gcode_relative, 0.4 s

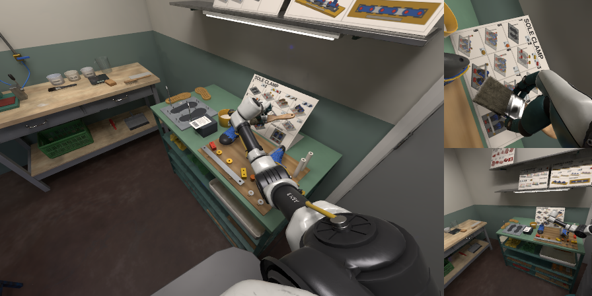R 564 -581 179, -9 -50 -86, 69 -65 31, 45, tips 16 14 125, 24 73 126, 7 74 125, -10 43 56, -22 42 51. Base. Head -30 45. Camera 66 -46 670, 61 -35 -71, -50 -87 0

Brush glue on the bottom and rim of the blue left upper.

G91 G1 X-2.9 Y-44.4 Z12.3 A-7.2 B17.9 C22.8 S30.2
